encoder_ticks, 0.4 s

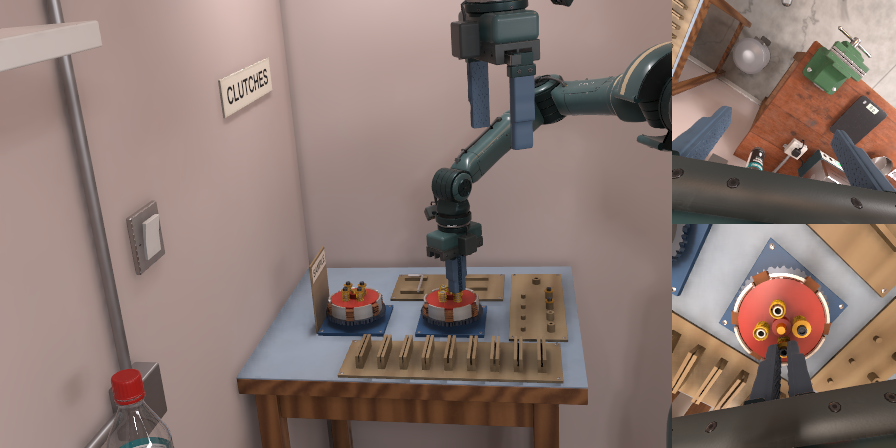R joints 62 77 -87 104 77 -68 -88, 381 -408 84, 0 0 -100, -89 -46 0, 9. L joints 139 22 -128 58 -45 103 -154, 517 213 537, 0 0 -100, 0 100 0, 110. Torso joints 501. Base. Camera 823 1022 724, -14 -94 -31, -98 18 -9
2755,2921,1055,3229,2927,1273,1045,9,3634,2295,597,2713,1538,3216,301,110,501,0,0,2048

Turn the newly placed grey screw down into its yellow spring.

2770,2920,1039,3225,2932,1271,1619,0,3634,2295,597,2712,1538,3217,301,110,501,0,0,2048
